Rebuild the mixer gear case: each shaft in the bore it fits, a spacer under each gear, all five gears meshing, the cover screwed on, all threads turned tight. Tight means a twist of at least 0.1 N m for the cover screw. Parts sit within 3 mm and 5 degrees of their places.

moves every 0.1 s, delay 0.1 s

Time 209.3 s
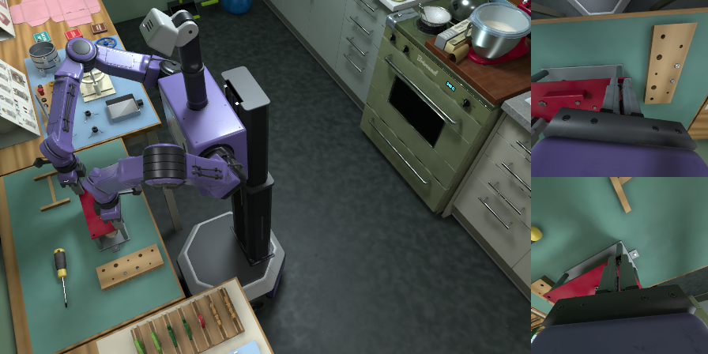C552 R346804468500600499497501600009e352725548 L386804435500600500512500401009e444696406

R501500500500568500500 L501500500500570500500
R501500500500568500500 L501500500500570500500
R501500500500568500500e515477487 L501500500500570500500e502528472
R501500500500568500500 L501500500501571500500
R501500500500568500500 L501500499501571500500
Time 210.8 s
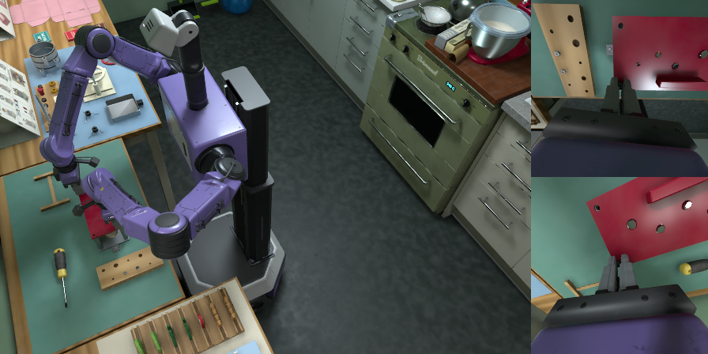C552 R346804468500600500520500402009e376699528 L386804435500600500481500598009e446727380

R500500500500539500500 L500500500500541500500
R500500500500519500500
hold
hold
hold
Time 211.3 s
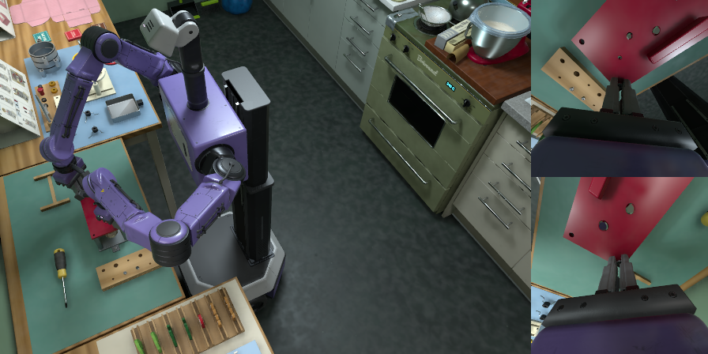C552 R346804468500600500466500406009e382697523 L386804435500600500537500593009e446732378

R500500500500499500510 L500500500500500500510
R500500500500499500508 L500500500500500500508
hold
hold
R501500500500492500500 L500500500500492500500
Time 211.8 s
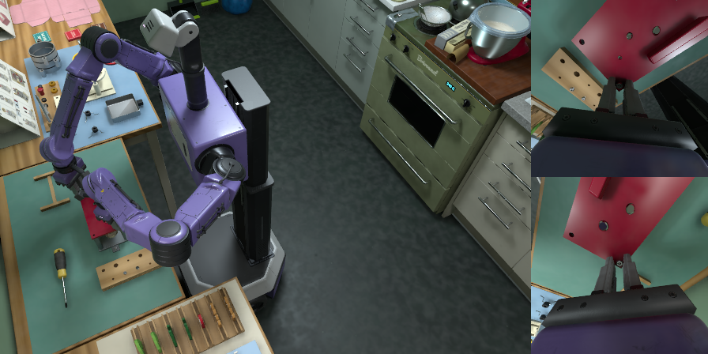C552 R346804468500600500466500406017e382697523 L386804435500600500537500593017e446732378

R501500500500472500500 L500500500500471500500e500496501
R501500500500451500500 L500500500500450500500
R500500500500438500500 L500500501500436500500
R499500500500433500500e473512523 L500500501500431500500e500480508
R499500500500432500500 L500500501500430500500
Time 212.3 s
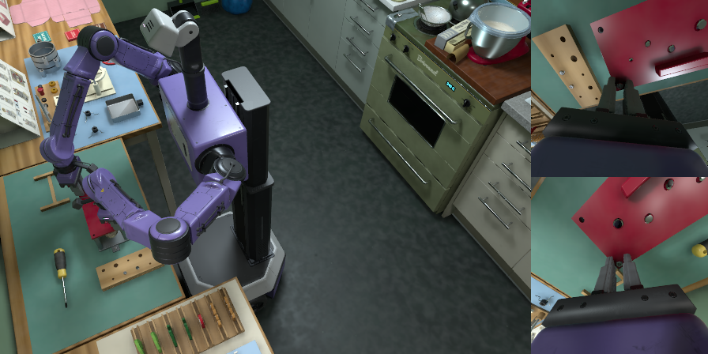C552 R346804468500600500510500400017e377698527 L386804434500600500492500600017e446729379

R500500500500432500500 L500500500500429500500
R500500500500432500500 L500500500500430500500e500477511
R500500500500432500500 L500500499500429500500
R500500500500432500500e475521521 L500500500500430500500e499478513
R500500500499432500500 L500500500500430500500
